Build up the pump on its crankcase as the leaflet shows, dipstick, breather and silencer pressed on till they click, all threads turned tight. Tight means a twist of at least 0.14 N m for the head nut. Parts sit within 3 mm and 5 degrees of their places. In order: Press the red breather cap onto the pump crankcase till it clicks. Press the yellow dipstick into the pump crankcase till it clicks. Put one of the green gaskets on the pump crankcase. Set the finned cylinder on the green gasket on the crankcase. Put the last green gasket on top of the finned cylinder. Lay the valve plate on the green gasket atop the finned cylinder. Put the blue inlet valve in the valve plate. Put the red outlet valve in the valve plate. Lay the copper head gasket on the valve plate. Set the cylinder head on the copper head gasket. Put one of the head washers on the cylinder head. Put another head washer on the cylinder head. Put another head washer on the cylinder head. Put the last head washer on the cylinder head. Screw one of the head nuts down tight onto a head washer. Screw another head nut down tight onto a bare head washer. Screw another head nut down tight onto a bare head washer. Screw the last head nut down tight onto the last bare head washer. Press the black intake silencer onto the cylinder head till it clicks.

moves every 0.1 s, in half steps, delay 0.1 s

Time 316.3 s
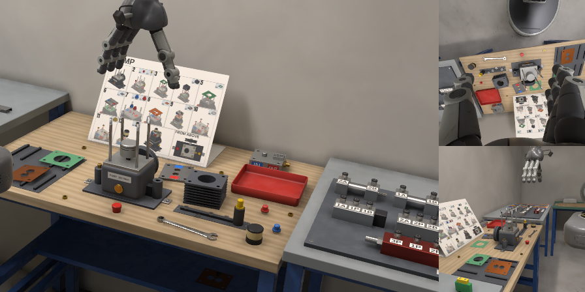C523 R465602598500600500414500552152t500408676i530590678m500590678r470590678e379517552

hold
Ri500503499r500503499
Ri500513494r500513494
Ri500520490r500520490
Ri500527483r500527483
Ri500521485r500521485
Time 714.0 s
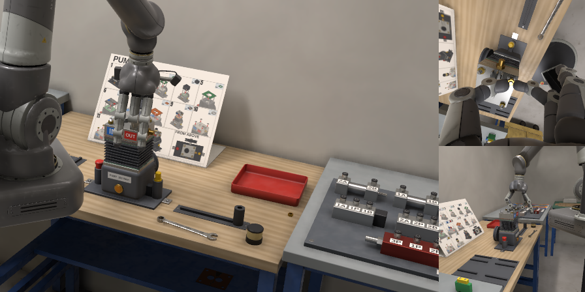C523 R462647627499599511505511401007t500482658i530596676m500513660r470595676e421518553

R502500500503408490500t500499500i500512494m500503500r500512494
R502500500503408490500i500517490r500520489
R502500500503408490500i500516490r500520488
R500500500503408488500i500513491r500516489
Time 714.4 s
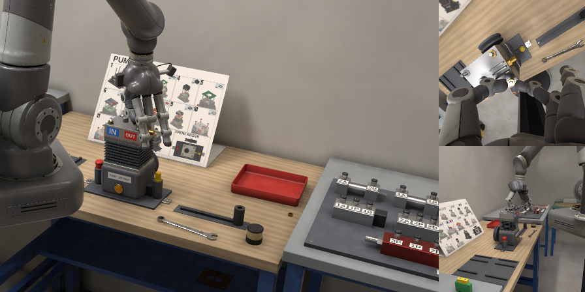C523 R462647627499599512569510428012t500480658i530609669m500516660r470610668e421518552

R500500500503406488500i500512490r500511492
R500498500503408488500i500509492r500507494
R500498502503408488500
R500500500503408488500r500503497
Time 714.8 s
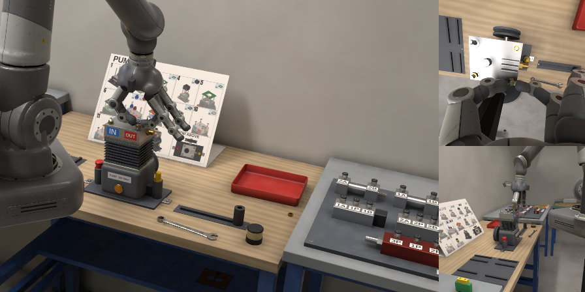C523 R462647627499599514600503491012t500481658i530619662m500516660r470622660e420518552

R500500500503408488500i500505496r500504496
R500500500503408486500i500508493
R500500500503408486500i500505496
R500500500503408486500i500503497
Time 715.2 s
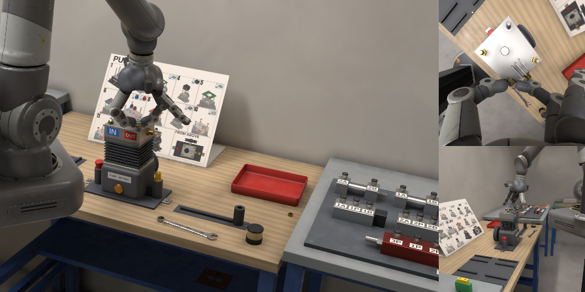C523 R462647627499599515581492558012t500481658i530624658m500516660r470622660e420518551

R500500500503410486500
R498500500503410486500
R498500500503428488500
R500500500501466494500
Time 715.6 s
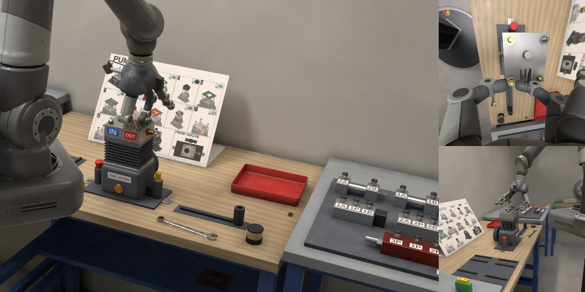C523 R462647627499599517526484595012t500481658i530625657m500516660r470622660e420518550

hold
hold
Rt500505500m500495500r500503497
hold
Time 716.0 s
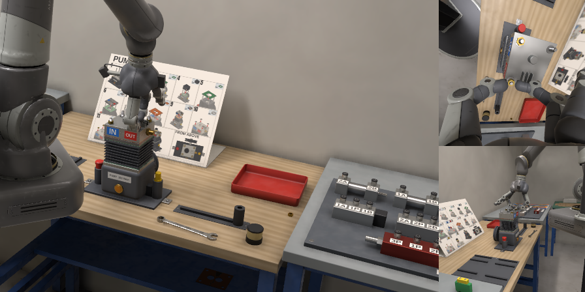C523 R462647627499599517518484597010t500482658i530625657m500515660r470622660e420518550

Rt500505500m500495500
Rt500500499m500498500
Rt500501498i500499501m500496497r500503497
Rt500503497i500493506m500493495r500500499
R500500500500506502500t500505497m500492495r500496504
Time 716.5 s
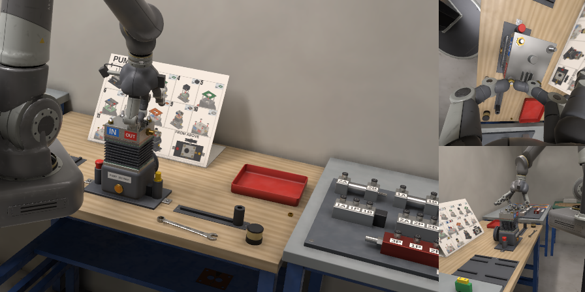C523 R462647627499599517518484597006t500483658i530624657m500512661r470620661e420518550

R500498500499540506500i500492506r500493505
R502498500499578512500i500492506m500491495r500493505
R502500500499594516500i500492506r500492505
R502500498499596516500i500492505r500492505
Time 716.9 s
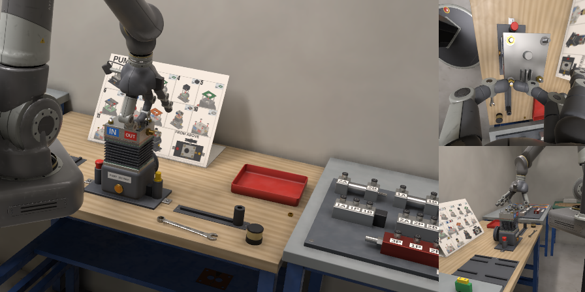C523 R462647627499599517555487583006t500483658i530614665m500512661r470612667e420518551

R500500498499596516500i500492505r500492505
R500500498499596516500i500492505r500492505
R500500498500596518500i500492505r500493503
R500500498500596518500i500492504r500496502
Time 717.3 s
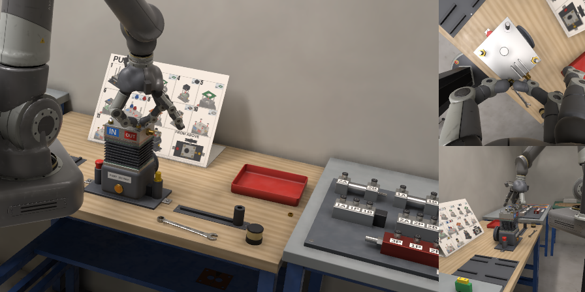C523 R462647627499599517597497524005t500483658i530604672m500512660r470602673e420518551

R498500496497596516500i500494503m500492496r500497501
R498500496497598516500i500495502r500496502
R498500498499596516500
R498500498499596516500
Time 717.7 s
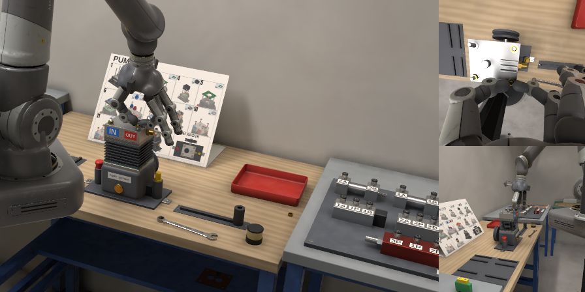C523 R462647627498599517587509452005t500483658i530597675m500512660r470597675e420518550

R496500498500596518500
R496500498500596518500
R496500498497596516500
R496500500497594516500
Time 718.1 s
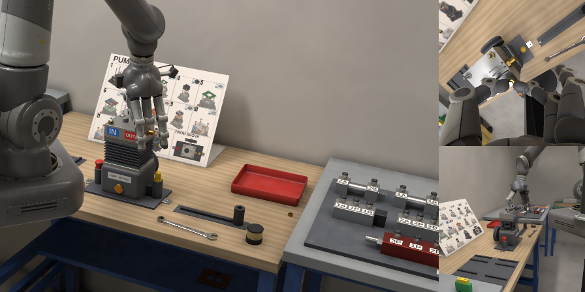C523 R462647627498598517531517406005t500483659i530596676m500512660r470596676e420518550

R496500500499584514500
R498500500501550508500
hold
hold
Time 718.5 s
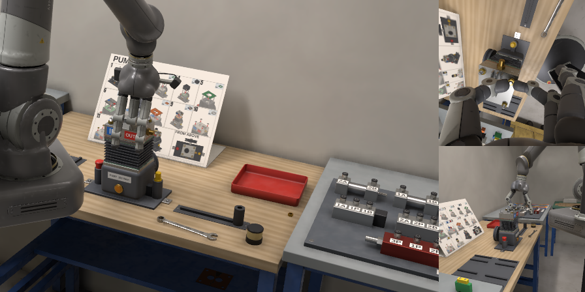C523 R462647627498598517482517403005t500483659i530596676m500512660r470596676e420518550

Ri500499501r500499500
R498500500500496500500t500503498i500499500m500496498
R498500500500488498500t500499500i500500499m500501500r500501500
R500500500499456492500t500498500i500501500m500502500r500501500
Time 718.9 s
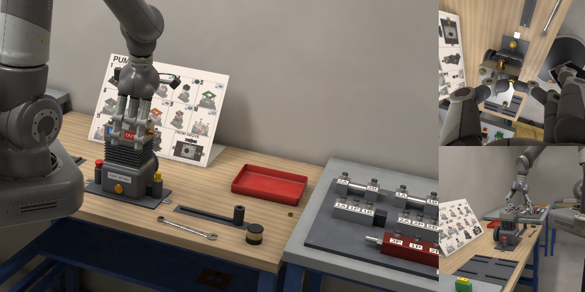C523 R462647627498598517484517403005t500483659i530595676m500512660r470594676e420518550

R500500500501422486500t500497500i500501500m500503500
R502500500501408484500i500505498m500504500r500505497
R502500500501404484500i500516491r500516491
R500500502501404484500t500500499i500519489r500520488
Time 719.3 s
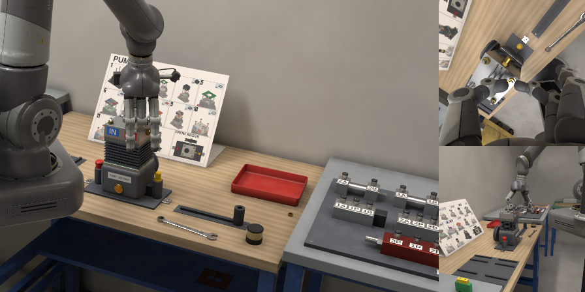C523 R462647627499599517541516410011t500481659i530598675m500515660r470599675e420518550

R500500502503404484500i500518488r500516489
R502500500503404484500i500513490r500513490
R502500500501404484500i500509493r500509493
R500500502501404484500i500506495r500506495
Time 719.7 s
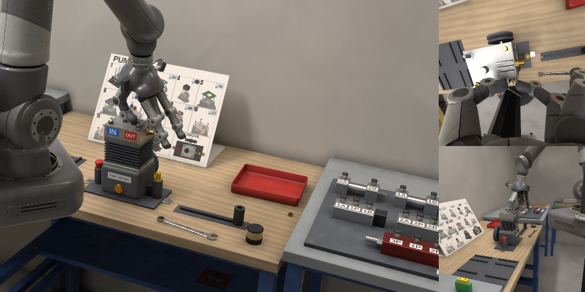C523 R462647627499599517592508462012t500481658i530620661m500517660r470620661e420518551

R500500502501406484500r500503498
R500498500501406484500
R500498500501404484500i500503498r500501499
R500500500501404484500
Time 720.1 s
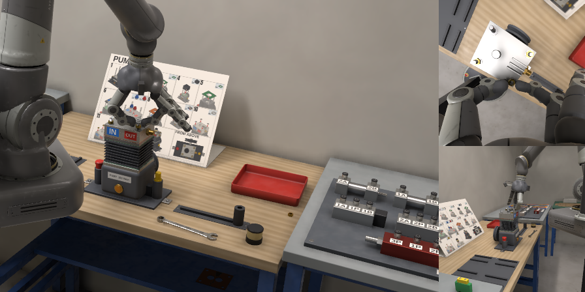C523 R462647627499599516594496533012t500481658i530622659m500517660r470624657e420518551

R500500500501406484500i500502498
R500500500503404484500
R498500500503404484500
R498500500501418486500
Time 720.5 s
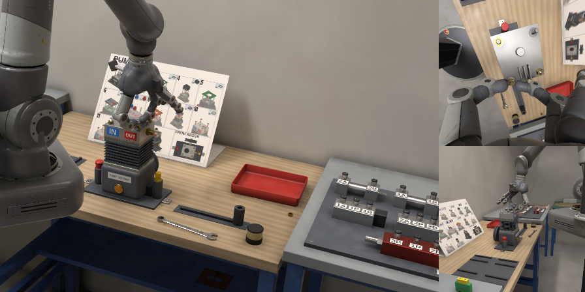C523 R462647627499599517546486588012t500481658i530625657m500517660r470624657e420518550

R500500500499454492500
hold
hold
Rt500502500m500498500
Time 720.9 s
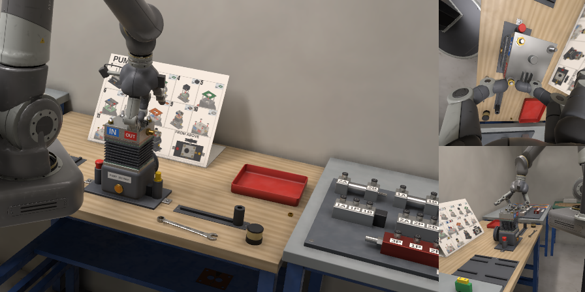C523 R462647627499599517517484597012t500481658i530625657m500517660r470624657e420518551

Rt500505500m500495500
hold
Rt500504500m500495500
Rt500499500m500499500
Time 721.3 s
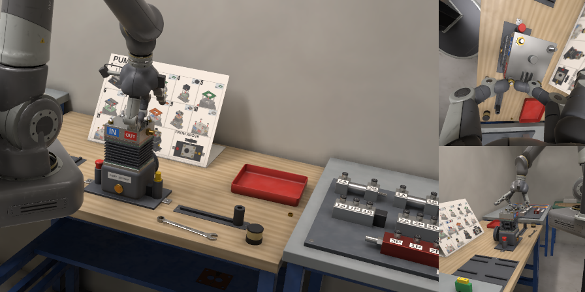C523 R462647627499599516518484597006t500484658i530625657m500513660r470624657e420518551

Rt500501499i500498502m500496498r500498501
Rt500503498i500493506m500493496r500493506
Rt500504497i500493506m500492495r500492506
Ri500492506r500492506
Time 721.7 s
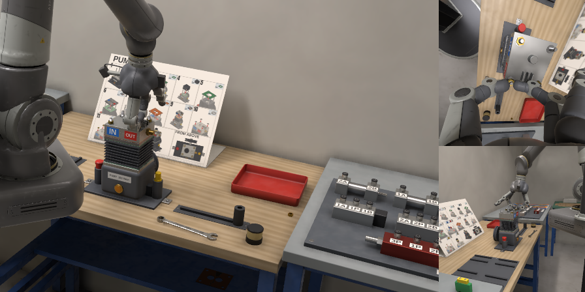C523 R462647627499599516518484597006t500484658i530620661m500513661r470619662e420518551

R500500500501528506500t500505497i500492506m500491495r500492506
R500500500499568512500i500492506r500492505
R500500500499592514500i500492505r500492505
R500500498499596516500i500492505r500492505
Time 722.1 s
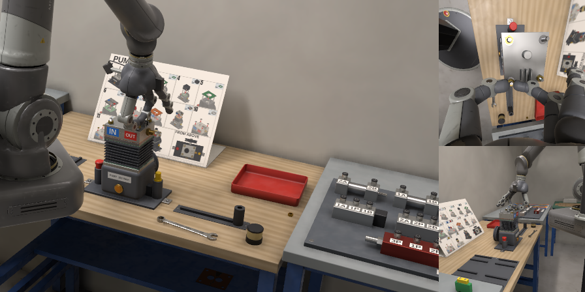C523 R462647627499599516558487580006t500484658i530610668m500512660r470609668e420518551

R500500498499596516500i500492505r500492504
R500500498498596518500i500492505r500492504
R500500498500596518500i500493504r500493504
R500500498499596516500
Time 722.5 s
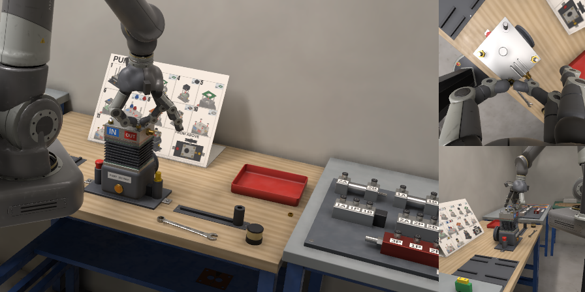C523 R462647627498599517598498520005t500484658i530600674m500512660r470599673e420518551

R500500498497596516500r500495503
R498500498497596516500
R498502498499598516500
R498502498499596516500
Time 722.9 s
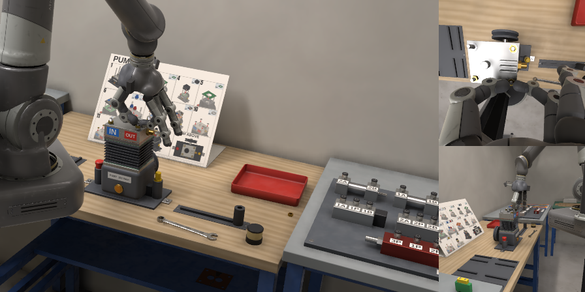C523 R462647627498599517586510449005t500484658i530599675m500512660r470595676e420518551

R498500498499596516500
R496500498500596518500
R496500498500596518500
R496500500497594516500i500499500
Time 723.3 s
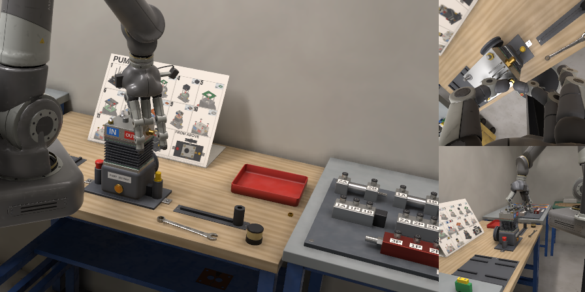C523 R462647626498598517528517405003t500485657i530599675m500511660r470595676e420518550

R498500502497590514500t500504498
R498500502499562510500i500498500
R500500500500524504500i500497501
hold
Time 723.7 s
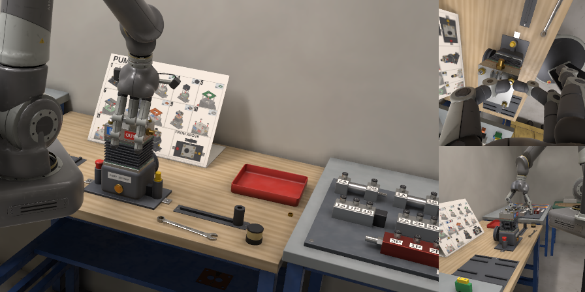C523 R462647626498599517482516403003t500485657i530596676m500511660r470595676e420518550

hold
R500500500500496500500t500502499m500495498
R500500502500488498500t500501500i500501500m500499500
R502500502501456492500t500499500m500501500
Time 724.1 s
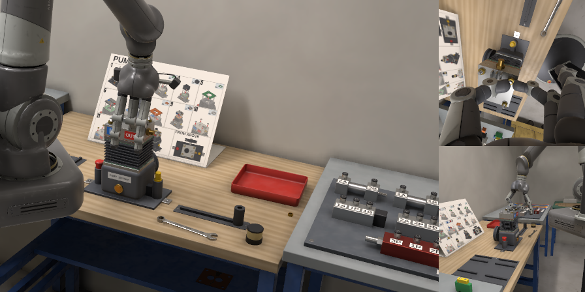C523 R462647626498599517486516402003t500485658i530595676m500511660r470595676e420518550

R502500502501422486500t500497500m500503500
R502500500501406484500t500496500m500503500
R500500500501404484500
R500500500503404484500i500509495m500502500r500510495
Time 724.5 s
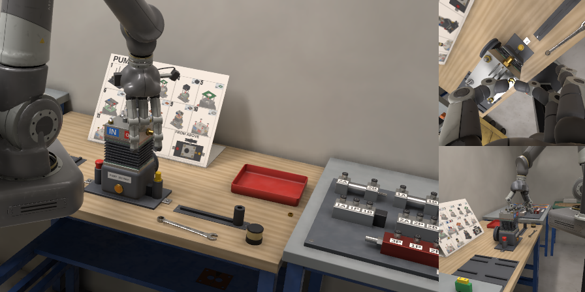C523 R462647627498599517550515415010t500482658i530596676m500515660r470595676e420518550

R502500500503404484500i500516491m500502500r500519490
R502500500501404484500i500517490r500520488
R500500502501406484500i500516489r500514490
R500500502501406484500i500513490
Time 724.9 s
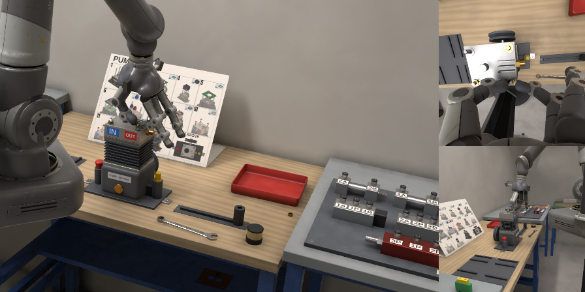C523 R462647627498599517595507471012t500481657i530615665m500517660r470614666e420518551

R500500500501404484500i500509492r500506495
R500500500501404484500i500505495
R500500502501404484500i500503498r500506495
R500500502501404484500
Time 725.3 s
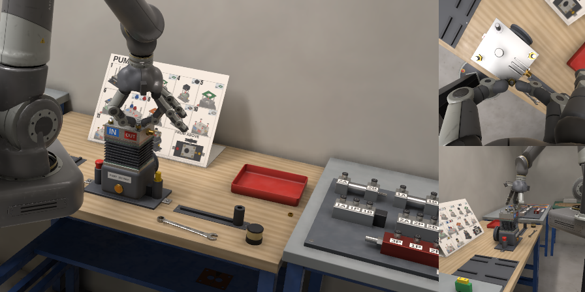C523 R462647627499599516590494542012t500481657i530624657m500517660r470615665e420518551

R500500500503406484500r500506495
R498498500503406484500
R498498500501404484500
R500500500501416486500r500505496
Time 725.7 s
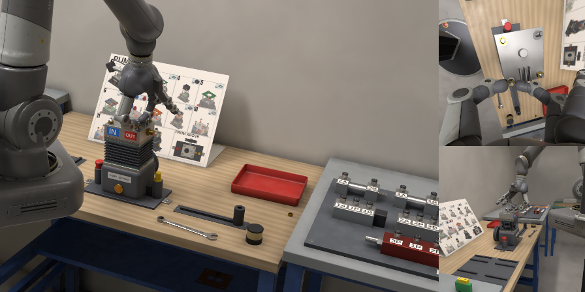C523 R462647627499599517538485591012t500481657i530625657m500517660r470618663e420518551

R500502500499454492500r500505496
R500500498500488498500r500505496
Rr500504496
hold
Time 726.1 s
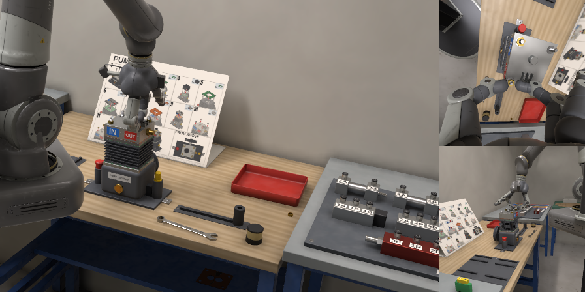C523 R462647627499599517517484597012t500481657i530624657m500517660r470622659e420518550

R500500500t500505501m500495500
R500500500500500500500
Rt500505500m500495500
Rt500500499m500495500
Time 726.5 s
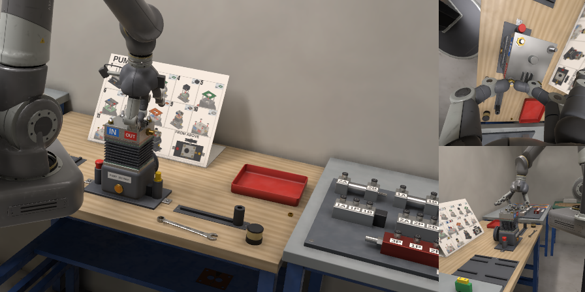C523 R462647627499599517518484597006t500484659i530624657m500513661r470621661e420518550

Rt500501498m500497498r500503497
Rt500503497i500497503m500494496r500501499
R500500500t500505497i500493506m500492495r500496503
Ri500493506r500494505
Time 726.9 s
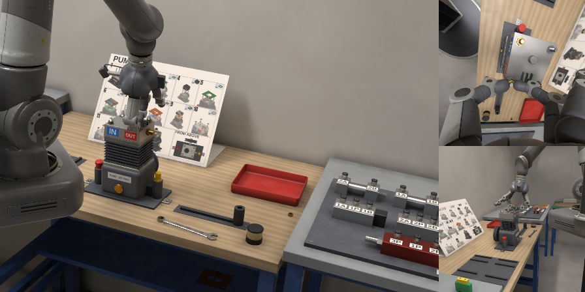C523 R462647627499599517518484597006t500484658i530622660m500513661r470618663e420518551

R500500500500512502500t500506497i500492506r500494505
R500500500499548508500i500492506r500496503
R502500500499582514500i500492506r500496503
R502500500499596516500i500492505m500491495
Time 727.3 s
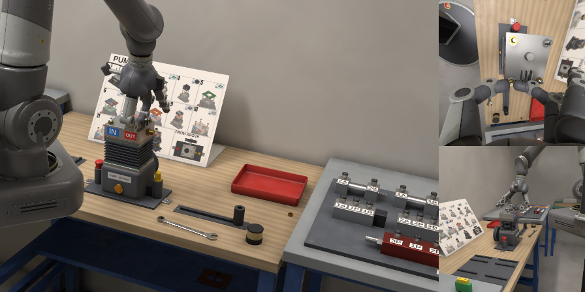C523 R462647627499599517550486586005t500484658i530612667m500513661r470611669e420518551

R502500498499596516500i500493504
R500500498499596516500
R500500498497596516500i500494503r500499501
R500500498498596518500t500505497i500493504
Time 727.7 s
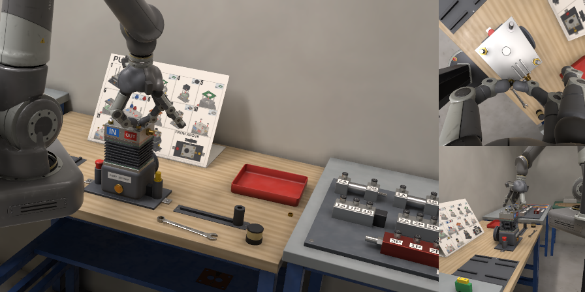C523 R462647627499599516595496530005t500484658i530604672m500513661r470609670e420518551

R500500498500596518500
R498500496499598516500i500495502
R498500496499596516500
R498500498499596516500
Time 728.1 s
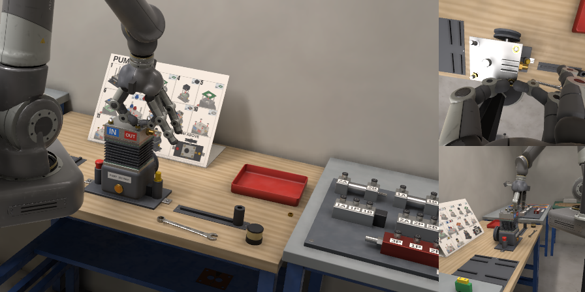C523 R462647627498599517590509457005t500484659i530597676m500512660r470606671e420518551

R498500498497596516500i500498501
R496500498497596516500
R496500498499596516500
R496500498499594516500
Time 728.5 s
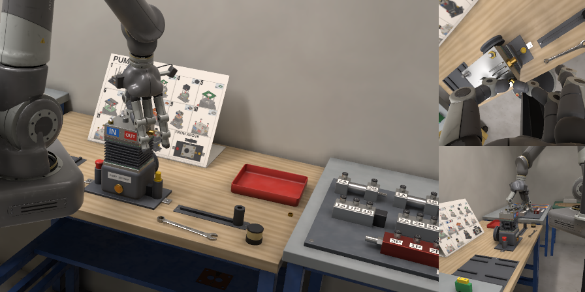C523 R462647627498599517536516408005t500484659i530595676m500512660r470606671e420518550

R496500498499592516500
R496500500499578514500
R496500500501542508500
R498500500500512502500
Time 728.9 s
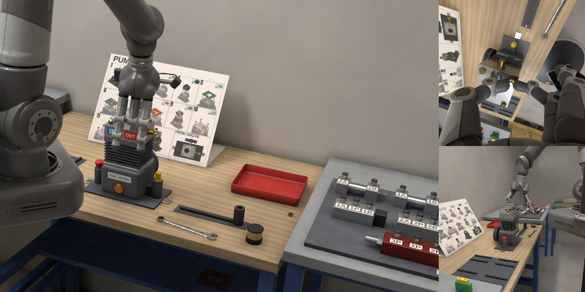C523 R462647627498598517483517403005t500484659i530595676m500512660r470606671e420518550

hold
hold
R498500500500496500500t500504498m500495498r500501499
R498500500500488498500t500501500m500499500r500501500
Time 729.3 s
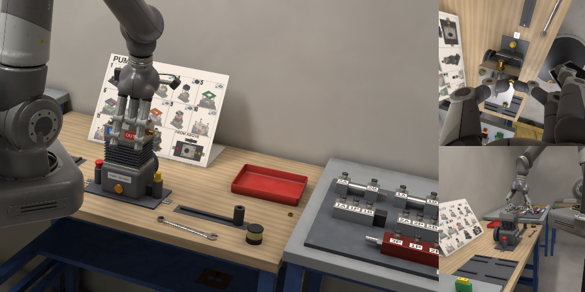C523 R462647627498599517483517403005t500484659i530595676m500512660r470606672e420518550

R498500500499456494500t500499500m500501500r500501500
R498500500501422488500t500497500m500503500
R502500500503406484500t500496500m500504500
R502500500503404484500t500497500
